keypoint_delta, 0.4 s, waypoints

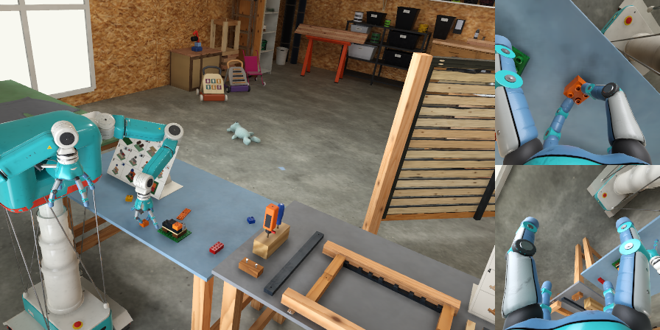R -500 707 1062, 0 100 0, 57 0 82, 126, tips 0 -73 123, 72 0 123, 0 72 123, -72 0 123. L -380 1100 1492, -1 100 0, -65 -1 -76, 21, tips 0 16 123, 96 0 109, 0 -18 124, -96 0 109. Base. Camera 1129, 5 45 89, 99 -10 0

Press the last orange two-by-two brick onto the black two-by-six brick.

R500500500501500500501500500 L501502501510499513488499487t500494497i497500503m500512494r502500502 B500500500
